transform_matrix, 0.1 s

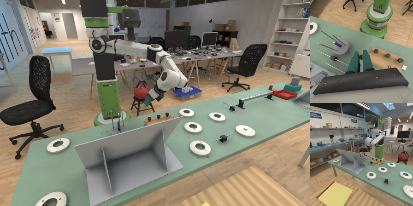R 698 229 197, -48 -41 -77, -66 76 0, 14. Base. Camera 1509 46 616, -86 24 -45, 27 96 0
matrix: -0.581 -0.655 -0.483 0.698 -0.507 0.755 -0.415 0.229 0.636 0.004 -0.771 0.197; gripper: 0.014
base: 0.000 0.000 0.000

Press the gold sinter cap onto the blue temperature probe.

matrix: -0.484 -0.777 -0.402 0.713 -0.594 0.630 -0.500 0.197 0.642 -0.003 -0.767 0.216; gripper: 0.000
